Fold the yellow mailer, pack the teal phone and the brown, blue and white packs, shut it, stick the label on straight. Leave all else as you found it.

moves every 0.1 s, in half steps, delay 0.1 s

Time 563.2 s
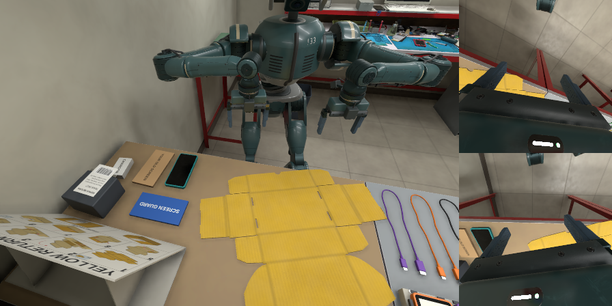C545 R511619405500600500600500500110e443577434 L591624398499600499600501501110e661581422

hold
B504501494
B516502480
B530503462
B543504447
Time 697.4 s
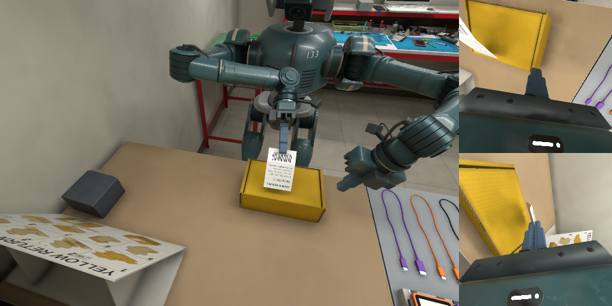C545 R531605356488557419486418445000e464563404 L567615332469594517591534478000e642570370

hold
hold
R500500500
hold
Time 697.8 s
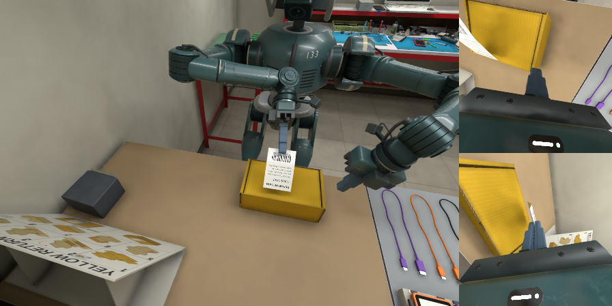C545 R531605356488557419486418444000e464563404 L567615332469594517591534478000e642570370

R500504500
R499520496500504498500
R499536494500506500500
R502534498
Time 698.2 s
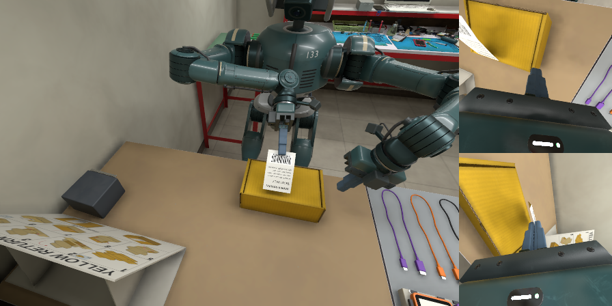C545 R531608355487557419485418445000e464564404 L567615332469594517591534478000e642570370

R503524504500502500500 L492500502
R502518512 L457504510
R503520516 L416510520
R504526520 L393514525
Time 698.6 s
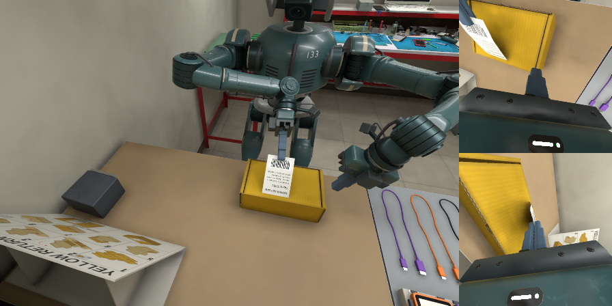C545 R532613356486557419484418445000e466567402 L562616333469593517591535478000e640570369

R506530521 L391514525e422494478
R506534519 L393514527e417492481
R505536515 L397518526
R502536512 L416540520
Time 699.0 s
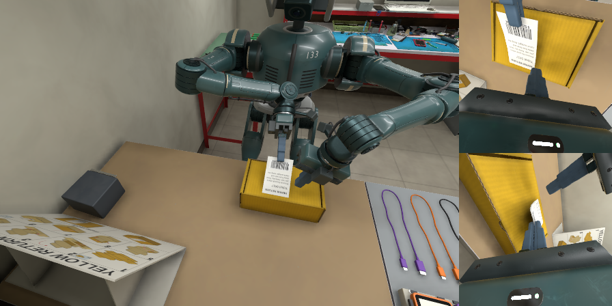C545 R533620360486557419484418445000e467571401 L539619339469594517591534478000e624570365

R502532508 L441562513
R501520504 L471560508
L491542504
L500520500
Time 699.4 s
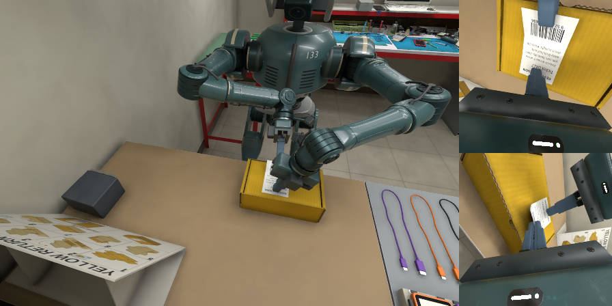C545 R533625361486557419484418445000e469574400 L528629341469594517591534478000e613574363

hold
hold
hold
hold
